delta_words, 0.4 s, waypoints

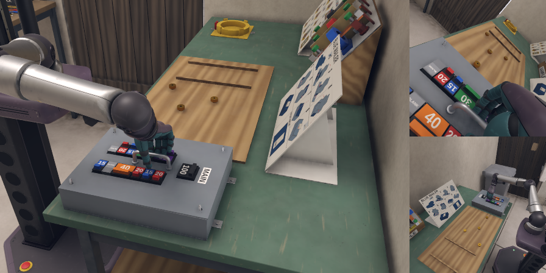R -128 576 747, 4 100 2, 13 -3 99, 28, tips 15 25 125, 21 69 125, 4 68 125, -12 69 122, -27 71 109. Base. Camera 672, 0 56 83, 100 -1 0

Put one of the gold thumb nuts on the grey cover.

R up 52 away 1 close 1t500499499i500501500m500500500r500500500l500500500 B500500500
